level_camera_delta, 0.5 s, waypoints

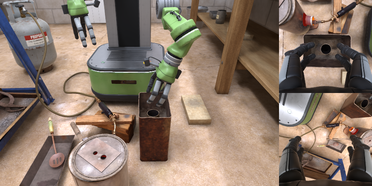R -231 226 770, 7 100 -2, 46 -5 -88, 126, tips 18 -74 147, 18 74 147, -18 74 147, -18 -74 147. L 43 401 594, -39 92 0, 1 1 100, 57, tips 18 37 146, 18 -36 146, -18 -37 146, -18 37 147. Camera 681, -1 54 84, 100 2 0

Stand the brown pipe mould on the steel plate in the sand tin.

R500500500500500500500 L529436500501500528499t500500500i500500500m500499500r500500500
